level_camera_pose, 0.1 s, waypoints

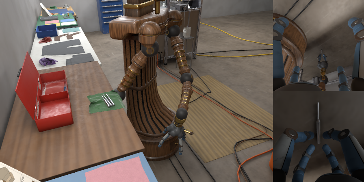R -237 1513 1253, 0 100 0, 85 0 52, 40, tips 0 -30 179, 29 0 179, 0 30 179, -30 0 179. L 236 1130 1136, -17 98 6, 41 12 -90, 195, tips 0 109 179, 110 0 179, 0 -110 179, -110 0 179. Base. Camera 1599, -2 51 86, 100 3 0
R441878563500600500585500552040t500500500i500500500m500500500r500500500 L559782534483598506541512410195t500500500i500500500m500500500r500500500 B500500500

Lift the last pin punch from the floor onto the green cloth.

R441878563500600500586500551039t500501501
